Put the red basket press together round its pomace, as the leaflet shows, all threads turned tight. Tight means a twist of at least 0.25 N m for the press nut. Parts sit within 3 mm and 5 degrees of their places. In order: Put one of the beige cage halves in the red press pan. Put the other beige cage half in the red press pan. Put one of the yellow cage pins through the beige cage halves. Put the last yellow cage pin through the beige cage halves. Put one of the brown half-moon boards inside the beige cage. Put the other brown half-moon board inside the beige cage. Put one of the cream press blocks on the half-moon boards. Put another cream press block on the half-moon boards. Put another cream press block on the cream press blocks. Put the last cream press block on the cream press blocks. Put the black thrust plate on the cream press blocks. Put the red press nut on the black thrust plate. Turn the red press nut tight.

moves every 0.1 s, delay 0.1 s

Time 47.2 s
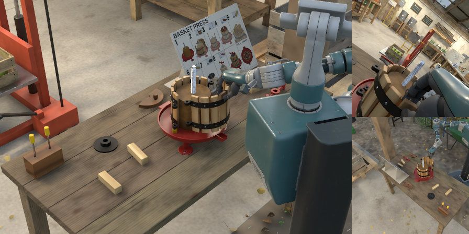C537 R538756623471592525435461565006t514535624i524556626m506557625r489543556l478542551e649703588

R495505503
hold
hold
R499499498
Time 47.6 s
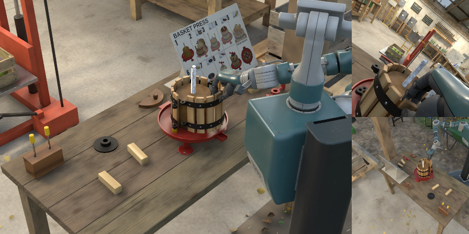C537 R536759626471592526435461565006t514535624i524556626m506557625r489543556l478542551e646705589

hold
hold
hold
Ri498490496
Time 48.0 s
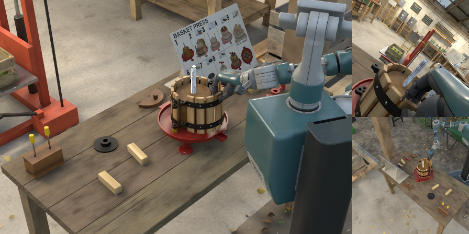C537 R536759626471592526435461565006t514535624i524556626m506557625r489543556l478542551e646705589

hold
R499498498500499500500
hold
R499499499
